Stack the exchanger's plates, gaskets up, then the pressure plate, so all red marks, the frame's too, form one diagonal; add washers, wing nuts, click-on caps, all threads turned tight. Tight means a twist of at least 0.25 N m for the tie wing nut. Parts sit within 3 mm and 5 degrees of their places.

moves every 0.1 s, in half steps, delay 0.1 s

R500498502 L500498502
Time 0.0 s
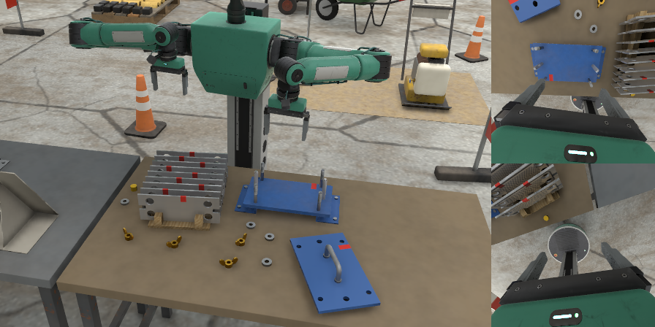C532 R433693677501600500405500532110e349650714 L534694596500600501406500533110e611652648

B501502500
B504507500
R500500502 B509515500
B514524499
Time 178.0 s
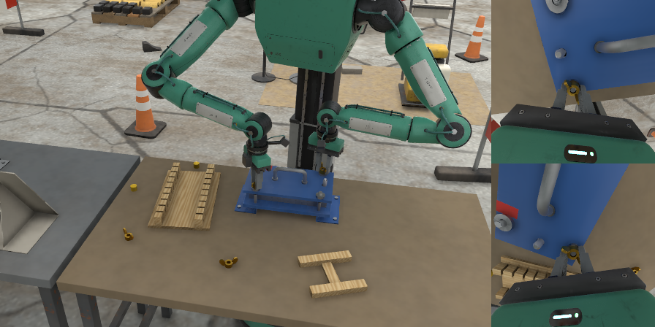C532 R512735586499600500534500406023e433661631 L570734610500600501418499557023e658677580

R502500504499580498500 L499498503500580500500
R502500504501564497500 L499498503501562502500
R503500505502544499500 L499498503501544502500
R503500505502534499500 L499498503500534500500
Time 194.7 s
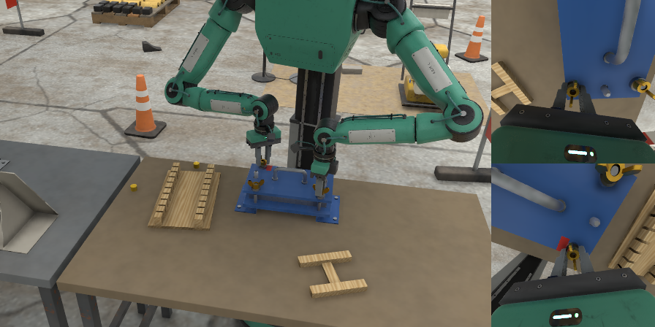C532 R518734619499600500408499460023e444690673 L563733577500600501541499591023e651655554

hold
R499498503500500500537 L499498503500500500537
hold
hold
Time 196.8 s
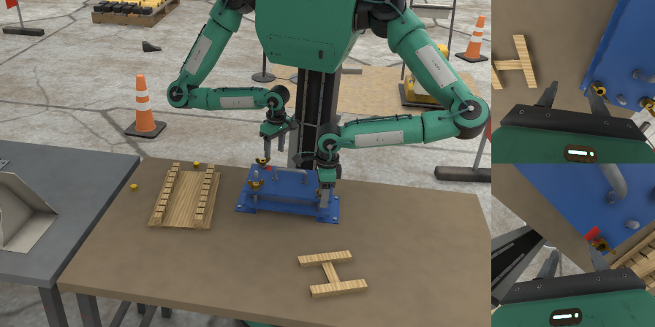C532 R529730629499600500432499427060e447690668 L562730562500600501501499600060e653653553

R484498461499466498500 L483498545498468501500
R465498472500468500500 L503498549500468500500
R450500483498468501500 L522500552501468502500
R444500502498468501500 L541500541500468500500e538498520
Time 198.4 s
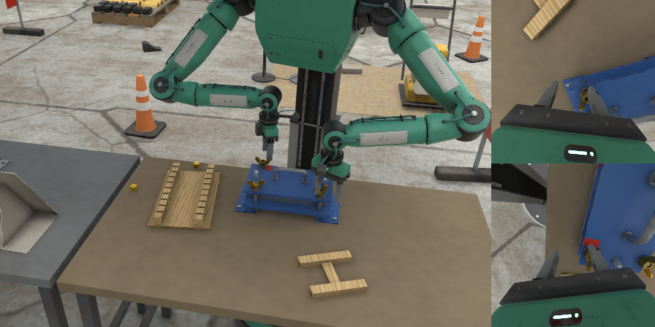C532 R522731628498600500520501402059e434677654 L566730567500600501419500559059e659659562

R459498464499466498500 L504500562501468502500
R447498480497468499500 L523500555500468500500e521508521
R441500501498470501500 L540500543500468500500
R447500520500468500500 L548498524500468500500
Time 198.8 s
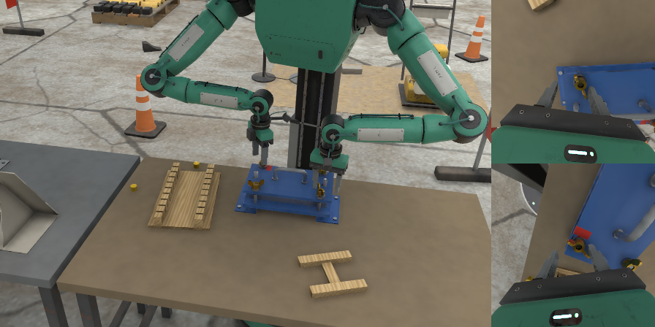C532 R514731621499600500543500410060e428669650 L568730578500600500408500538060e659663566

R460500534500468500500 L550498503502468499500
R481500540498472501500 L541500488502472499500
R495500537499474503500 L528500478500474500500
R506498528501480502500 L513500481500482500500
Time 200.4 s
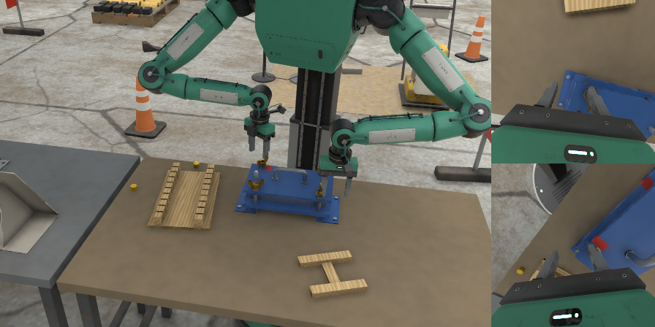C532 R516731630499600500567501426059e426667651 L573731570501600501401500510059e666660568

R509498456 L462498528e466524494
R489498457 L476498544e480518500
R471500465 L493498552e494514507
R456500481 L514500549
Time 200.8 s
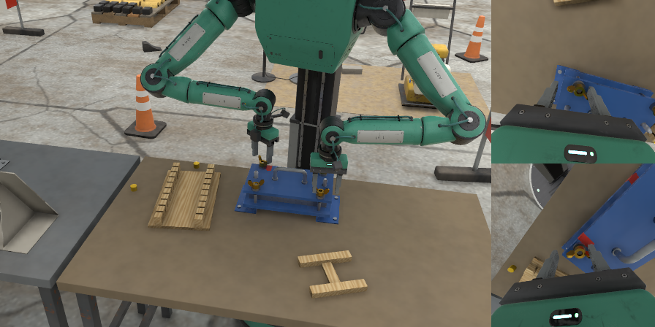C532 R517731622499600500568501426060e429667646 L567731575500600501400500510060e659665567

R452500500 L532500540
R456498520 L545500521
R468498535 L547498501
R486500546 L542500481
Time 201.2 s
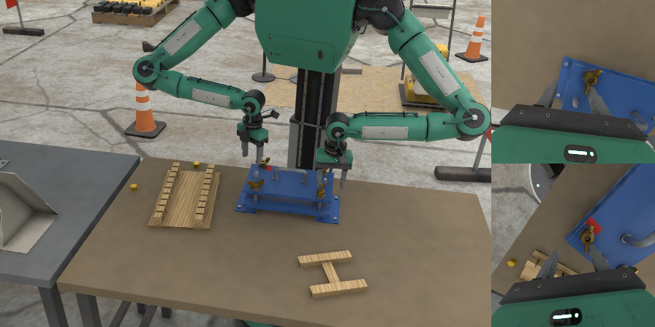C532 R508731622500600500568500426061e422663650 L573731581500600501400500510061e664664570

R505500548 L530500464500500500500
R524500542 L512500455
R538500531 L492498453
R545500512 L473498462
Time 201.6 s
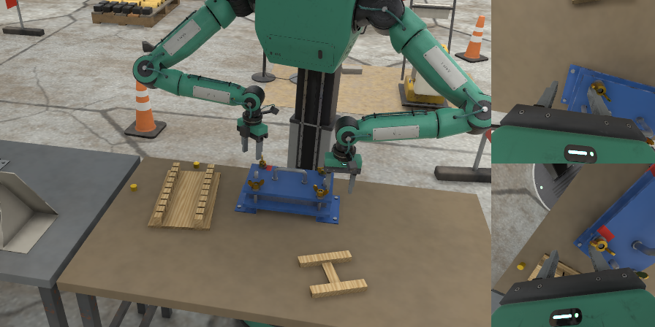C532 R510731630499600499567500426060e421664655 L577731574500600501401500510060e669659570

R545500492 L460498476
R536500472 L453498499
R524500462 L455498516e457526489
R508498459 L465498529
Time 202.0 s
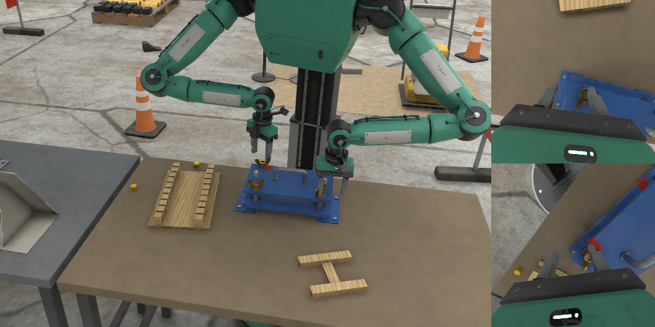C532 R518732627499600500567501426059e428669649 L570731571500600501401500510060e663662568

R493498466 L479500532
R488500479 L491500528
R493502490 L496500520
R499506494 L492506512
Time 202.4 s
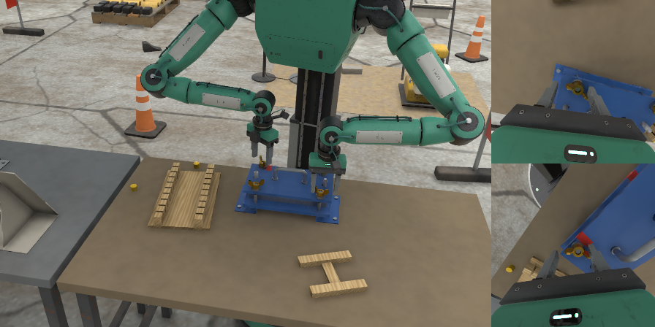C532 R517732621499600500568501426060e429668646 L566731576500600501400500510060e658666567

R506512493 L488514508
R507514492 L488514503
R506510495 L492510502
R504504498 L496504502
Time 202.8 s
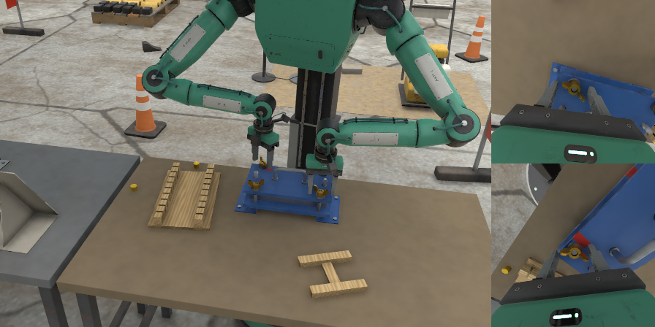C532 R518734619499600500568501426060e430668645 L564734576500600501400500510060e656668568

hold
hold
R501500502500500500460 L499498503500500500460
R501500502500500500460 L499500503500500500460
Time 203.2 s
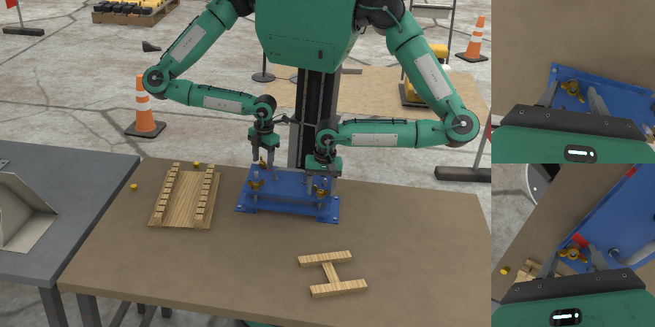C532 R518735619499600500568501426058e430669645 L563734577500600501400500510060e656668568

R501498502500500500460 L501500502500500500460
R501498502500500500473 L501498502500500500469
R501498502
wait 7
R501498502500516500500 L501498502500516500500
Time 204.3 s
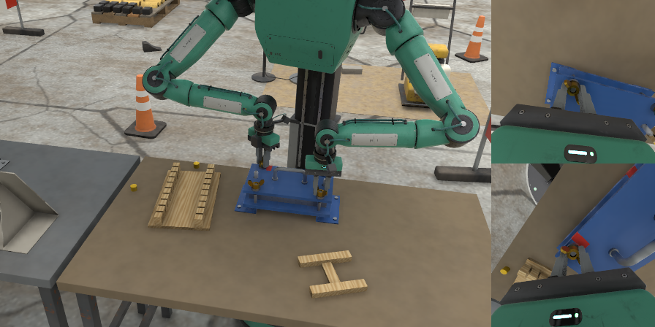C532 R518735619499600500568501426023e430669645 L563734577500600501400500510023e656669568

R501498502500536500500 L501498502500534500500
R501498502500556500500 L499498503500556500500
R501498502500572500500 L499498503500572500500e492476473
R501498502500578500500 L499498503500578500500
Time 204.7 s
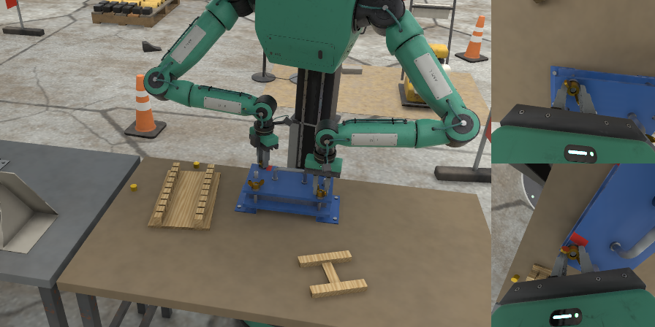C532 R518735619499600500549501413023e431672648 L563734577500600501405500532023e655667566

R501498502500580500500 L499498503500578500500
R501498502500580500500 L499498503500580500500
R501498502500580500500 L499498503500580500500
R501498502500580500500 L499498503500580500500e487474473
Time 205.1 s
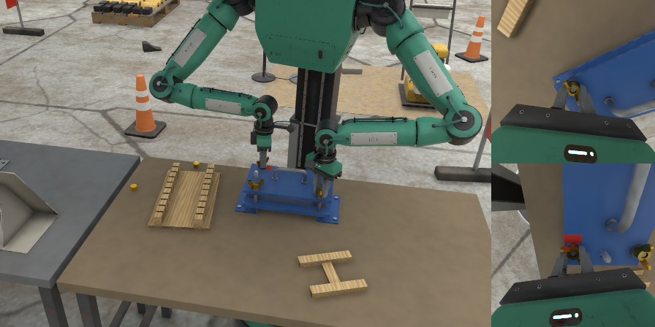C532 R518735619499600500494500400023e435679657 L563734577500600501438499578023e654662561

R501498502500582500500 L499498503500580500500
R500498504500582500500e522528538 L499498503500580500500
R500498504499580498500 L499498503500580500500
R500498504499580498500 L499498503500580500500
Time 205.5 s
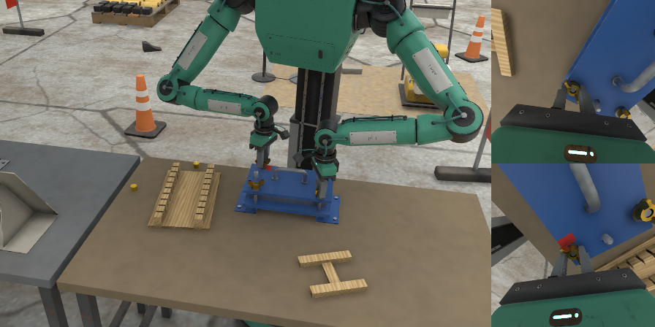C532 R518735619499600500440500420023e439685666 L564735576500600501490499600023e652657556

R500498504500580500500 L499498503500580500500
R502498504500580500500 L499498503500580500500e485474476
R502498504500580500500 L499498503498580501500
R502498504500564500500 L499498503498564501500
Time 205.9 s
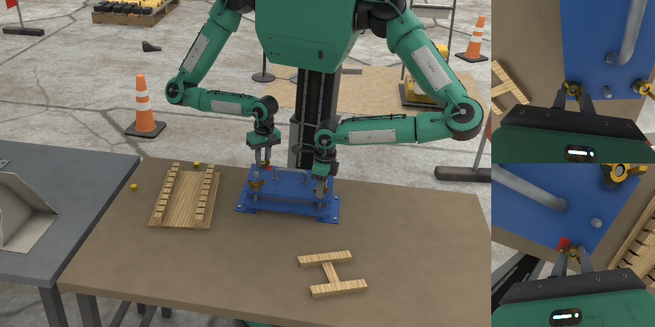C532 R518735619499600500407499464023e445691675 L564735576500600501545499589023e650652552

R502498504500544500500 L499498503500544500500
R501498502500482500500 L501498502500482500500
hold
hold
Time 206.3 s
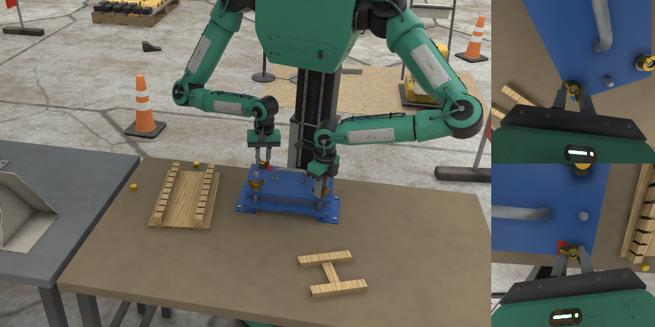C532 R518735619499600501401499486023e449693678 L563735577500600501564500577023e648651550

L501498502
hold
L501498502500508500500
L501498502500524500500
L501498502500546500500
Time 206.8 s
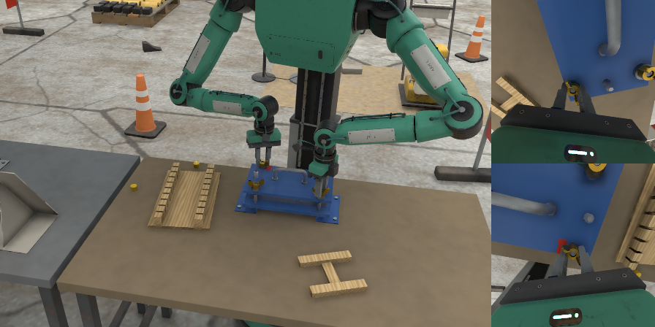C532 R518735619499600501402499479022e448692677 L563735576500600501559499580023e649651550

L501498502500566500500
L499498503500566500500e480478481
L501498502500488500500
hold
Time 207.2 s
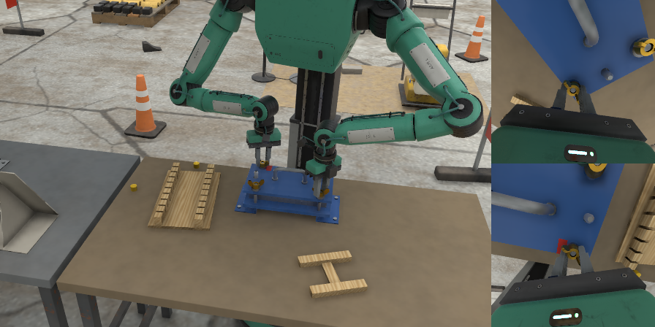C532 R518735619499600501402499478022e448692677 L564735576500600501584500554023e647648548

hold
hold
hold
R501498502500500500515 L501498502500500500516
hold
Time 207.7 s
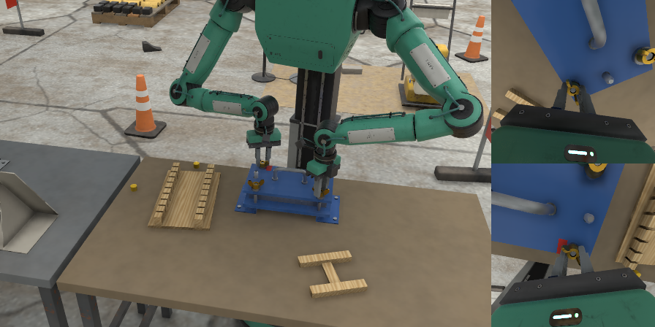C532 R518735619499600501402499478022e448692677 L564735576500600501575499566022e648649549

hold
R499500503
hold
R499498503 L499498503
R501492502 L499492503
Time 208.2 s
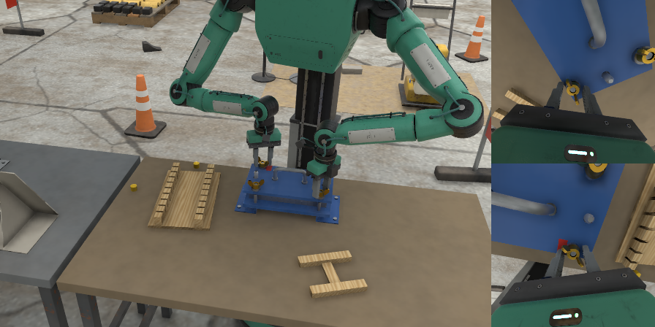C532 R518735619499600501402499478037e448692677 L564735576500600501575499566038e648649549

R501472502 L499470503
R494450507 L505448497500498500500
R463446524500502500500 L536438479500492500500
R428462544 L571440458500484500500
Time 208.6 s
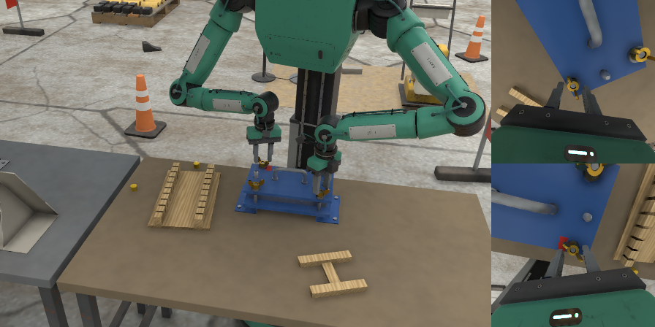C532 R518730619499600501402499478037e448692676 L564729576500600501575499567038e649647548

R404488560500504500500 L593448444499470498500
R396512566500506500500 L597460442499458498500
R391528565500506500500 L583478451500458500500
R391536566500506500505e421402596 L562494463500466500500
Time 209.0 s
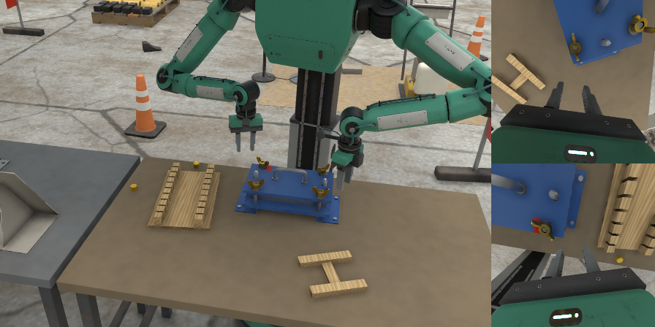C532 R500726630499600501402499481037e432681691 L581718565500600501560499580038e669634555

R395542564500506500500e432398586 L532502479499480498500
R396548561498508501500e445398576 L510504493
R400554560498508501500 L500502500
R403560558500508500500
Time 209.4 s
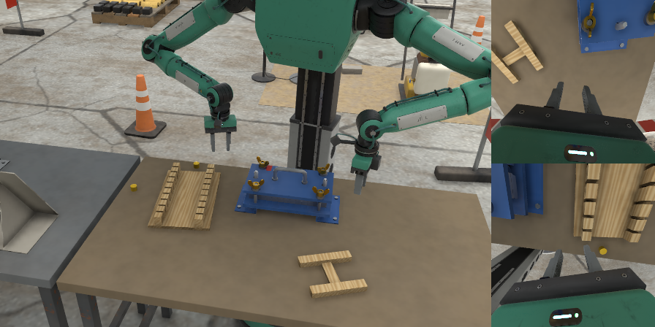C532 R478735643499600501401499486042e418660710 L590718560500600501546499589038e676629560

R416564552500506500500
R430566543500506500500
R456554529
R480538514
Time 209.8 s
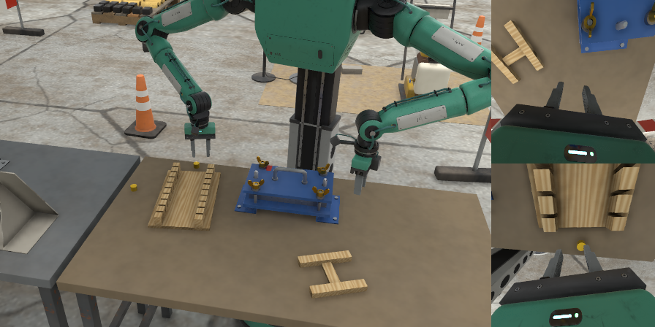C532 R460748654500600501400500491042e413647719 L590718560500600501546499589038e676629560

R495518504
hold
hold
hold
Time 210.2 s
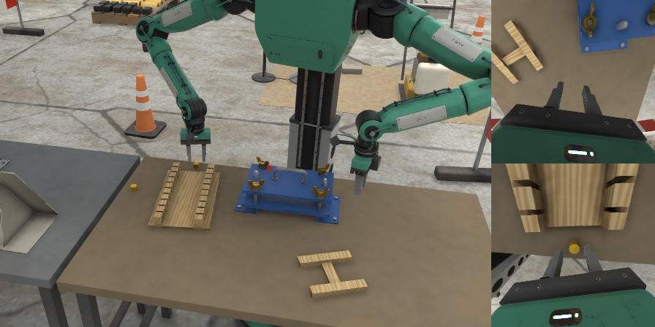C532 R457754655500600501400500491042e414648719 L590718560501600501546499589038e676629559

hold
R503498501
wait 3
R501502502500502500500
R499510503
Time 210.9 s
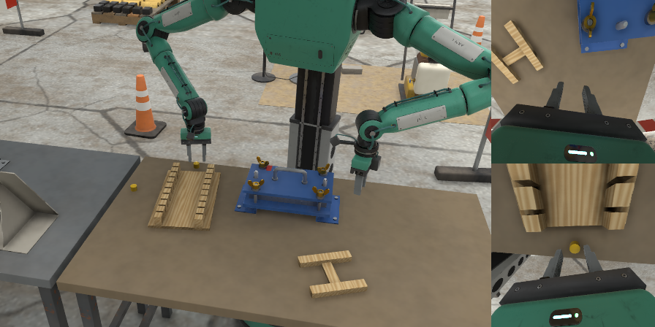C532 R457754655499600501400500491042e414648719 L590718560501600501546499589038e676629559

R496524502
R496536502
R499530503
R501516502500500500460
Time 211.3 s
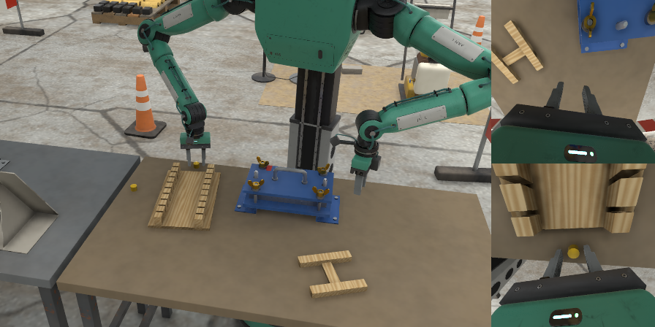C532 R457759655500600501400500492042e415650719 L590718560501600501546499589038e676629559

R501504502498500501460
R503500501498500501466
R501498502
hold
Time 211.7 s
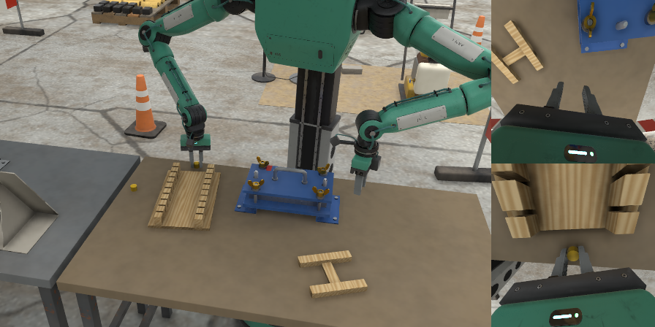C532 R457760655499600500400499492022e416652719 L590718560501600501546499589038e676629559

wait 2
R501492502
R503480501
R505452497
R515428489500498500500
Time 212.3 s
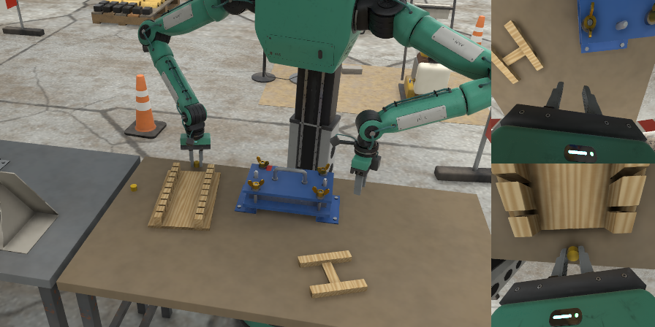C532 R457759655499600500400499492022e415651719 L589718560501600501546499589038e676629559

R542426463500490500500
R570438437502480499500
R585448421501466502500
R589450417501454502500
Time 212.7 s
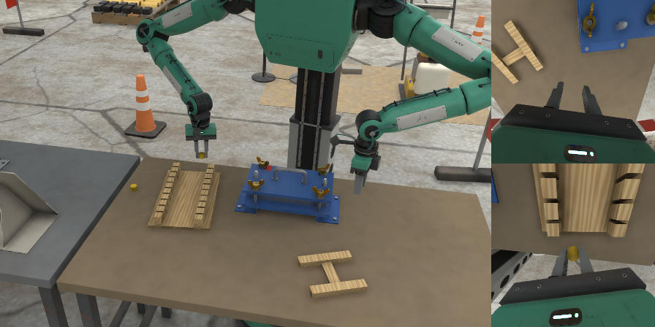C532 R465745648500600500401500485022e414652716 L589718560501600501546499589038e676629559

R589452417500448500500e526578404
R588454420500448500500e530570394
R588454420500446500500e537564384
R590456419500446500500e542558377
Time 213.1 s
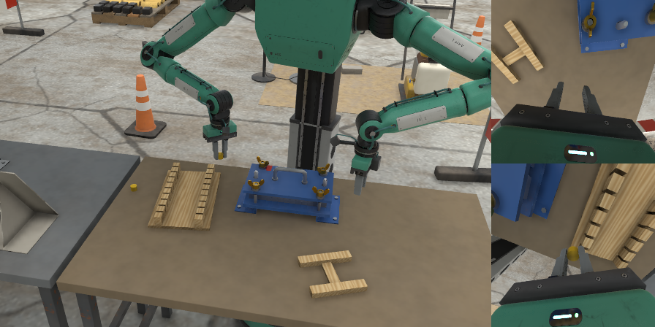C532 R483735630499600500412499452022e420668697 L590718559501600501546499589038e676629559

R588458420500446500500
R590460419500448500500
R582466425500452500500
R572474436499458498500
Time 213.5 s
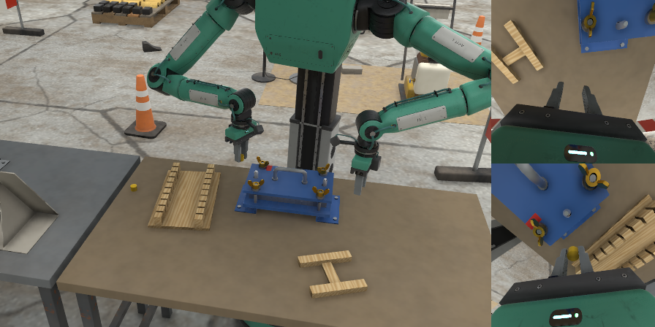C532 R502726613498600501437499422022e430679671 L590718559501600501546499589038e676629559

R545488459499472498500
R522498481499486498500
R507502497
R501500502500498500500
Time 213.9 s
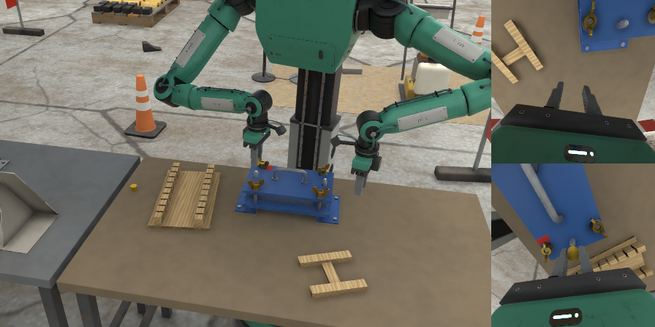C532 R513723602499600501456500410022e438681656 L590719559500600501546499589038e676629560

hold
hold
R499508503
R499518503
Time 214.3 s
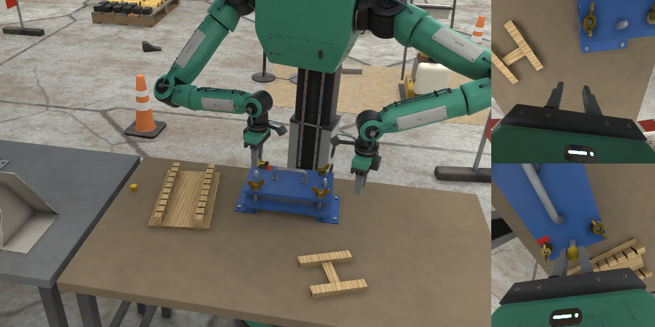C532 R513723602499600501457500410022e438681655 L590718559500600501546499589038e677629560

R499528503
R499532503498500501500
R499530503
R499524503
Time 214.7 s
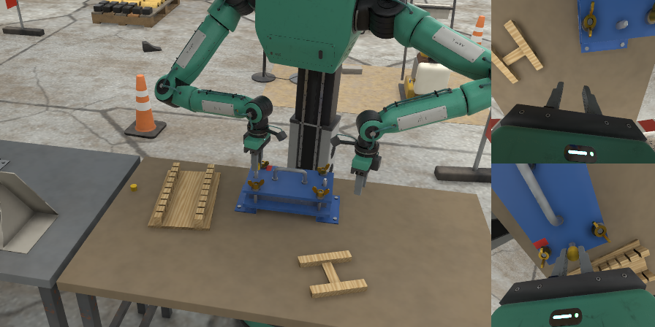C532 R513729602499600501457500410022e438682656 L590718559500600501546499589038e677629560

R499522503
R499520503
R500522500
R500514500
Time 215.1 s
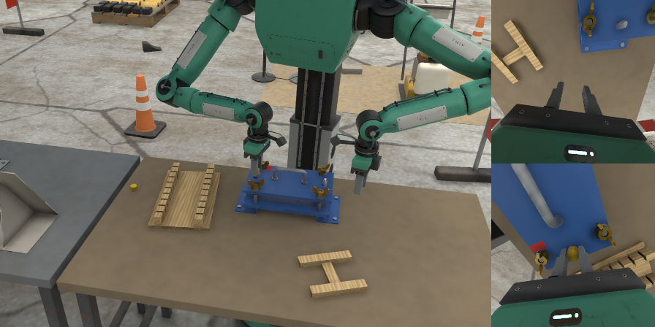C532 R513734603498600500457500410022e439683658 L590718560500600501546499589038e676629560

R500516500
hold
hold
R499510498
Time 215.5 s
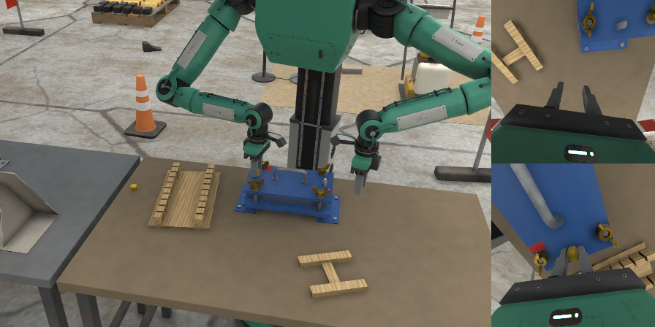C532 R513734603498600500457500410022e439682658 L590718560500600501546499589038e676629559

R499504498
R499500498
R499494498
hold
hold
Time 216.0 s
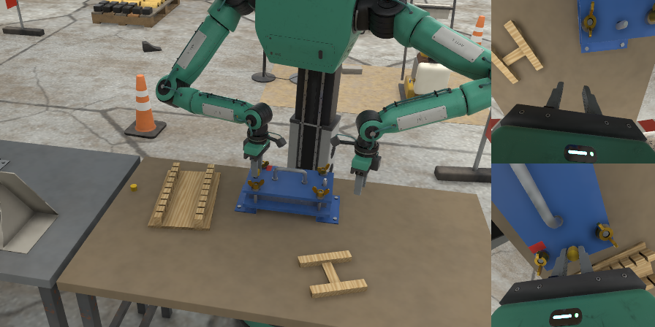C532 R513734603499600501457500410022e439683658 L590718559500600501546499589038e676629559

hold
R499498503500500500500
hold
hold
hold
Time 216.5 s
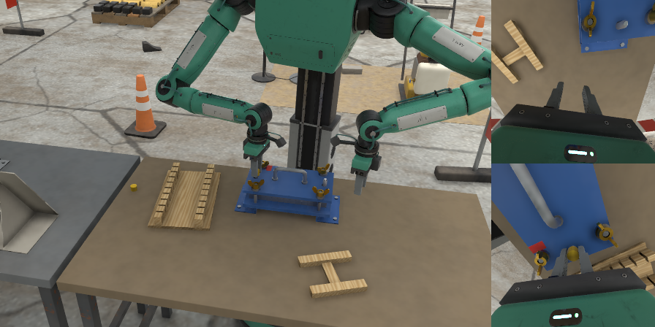C532 R513734603499600501457500410022e439682658 L590718559500600501546499589038e677629560

R501498502500500500516
hold
hold
hold
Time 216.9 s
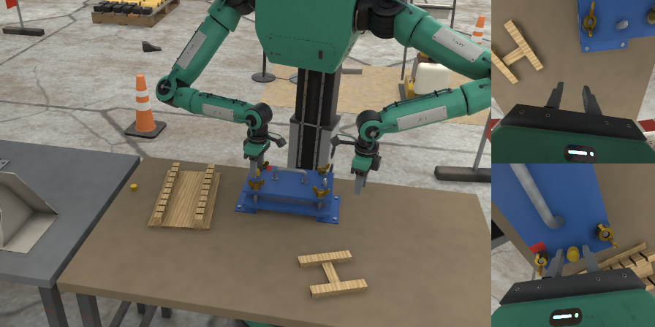C532 R513734603499600501457500410038e439683658 L590718559500600501546499589038e677629560

hold
R498496501498500501500
R500492500
R498474501
R492452502
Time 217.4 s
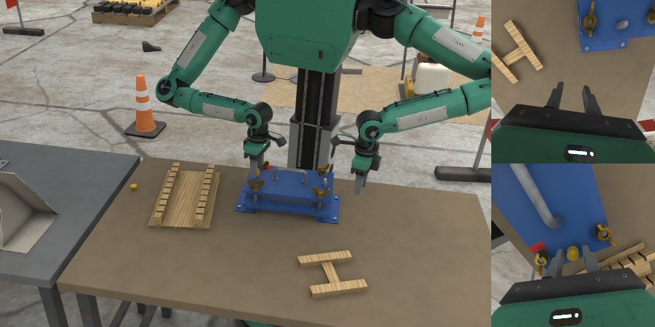C532 R513733602498600500457500410038e439682658 L590718559500600501546499589038e677629560

R455452508500506500500
R410468515500512500500
R379488520500520500500
R372500519499528498500
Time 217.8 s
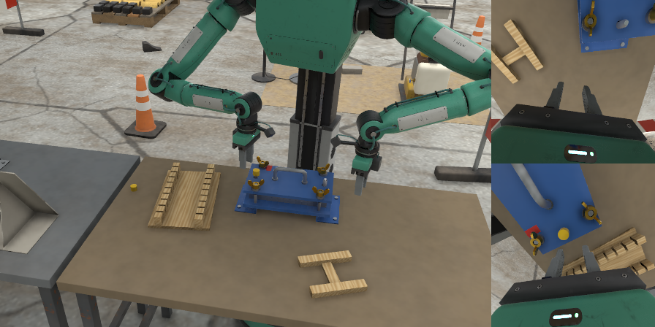C532 R497725604499600500450500413038e428675665 L590718559500600501546499589038e676629560

R371510520499534498500
R374516518500534500500
R374520518501536502500
R374522518498536501500
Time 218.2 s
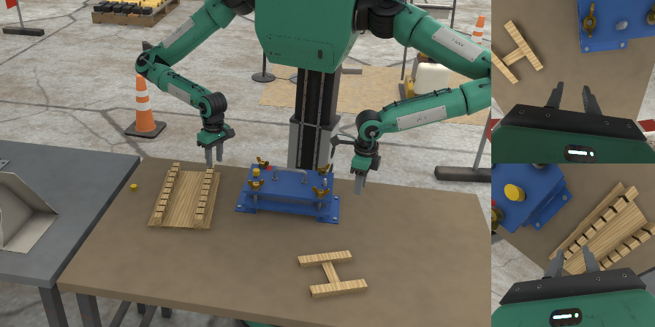C532 R474727607499600501433500426038e419667679 L590718560500600501546499589038e677629560

R377524519498536501500
R377526519500536500500
R376530518500536500500
R376532518500536500504
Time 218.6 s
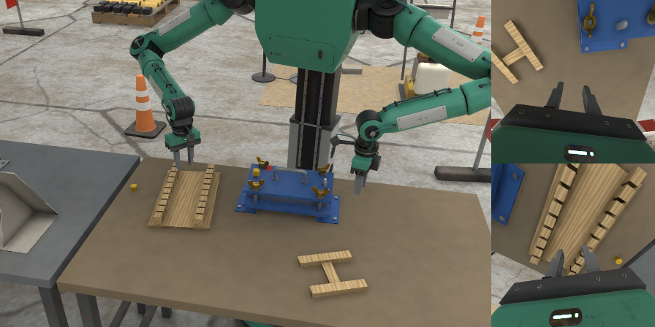C532 R448733611500600501416500446038e412658693 L590718560500600501546499589038e677629560

R378536517500534500500
R380538518498534501500
R383544519499536503500
R387548517501536502500
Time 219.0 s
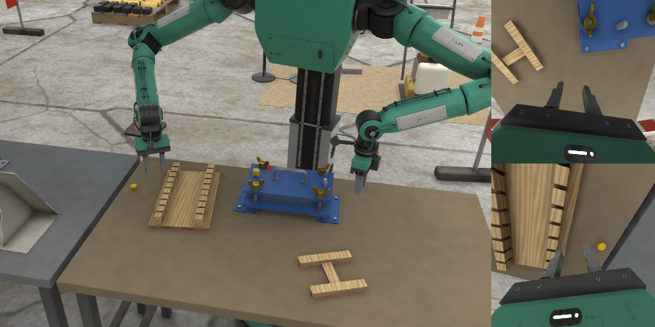C532 R422741614500600500405500470042e410652699 L589718560501600501546499589038e677629560

R407552512500530500500
R432550509500524500500e505514487
R464538508498516501500
R486518504499508503500
